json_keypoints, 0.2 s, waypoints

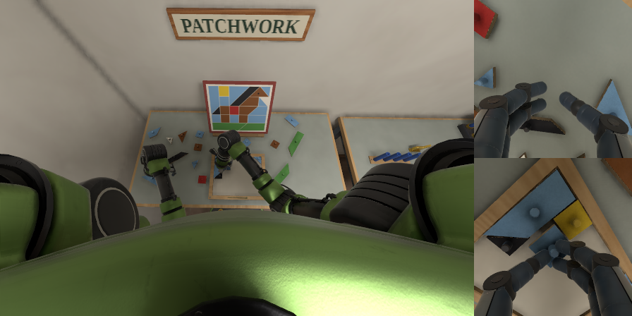R 360 44 861, 10 -8 -99, 80 -59 12, 2, tips 0 -10 145, 12 11 148, -12 6 146. L 322 348 869, 5 -12 -99, -44 89 -14, 15, tips 0 16 146, 12 -16 147, -12 -15 146. Base. Head -2 69. Camera 88 -1 1674, 36 -1 -93, -4 -100 0
{"right": {"points": [348.6, 53.5, 980.1, 351.6, 50.7, 859.6, 369.0, 37.8, 862.3], "thumb": [0.0, -10.4, 144.9], "index": [11.5, 11.3, 147.7], "middle": [-11.5, 5.6, 145.6]}, "left": {"points": [315.7, 362.7, 988.1, 314.4, 363.2, 866.8, 329.9, 332.3, 871.5], "thumb": [0.0, 16.5, 145.6], "index": [11.5, -16.1, 146.7], "middle": [-11.5, -15.0, 146.2]}, "base": [0.0, 0.0, 0.000], "head": [-0.037, 1.199]}

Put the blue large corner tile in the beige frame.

{"right": {"points": [348.0, 54.2, 967.5, 351.2, 52.0, 847.1, 367.9, 39.8, 849.6], "thumb": [0.0, -6.6, 143.2], "index": [11.5, 3.4, 144.7], "middle": [-11.5, 5.1, 145.8]}, "left": {"points": [310.7, 439.7, 987.5, 308.1, 441.3, 866.3, 333.1, 418.4, 870.3], "thumb": [0.0, 16.0, 145.0], "index": [11.5, -15.9, 146.0], "middle": [-11.5, -14.4, 146.1]}, "base": [-0.3, 0.0, 0.000]}
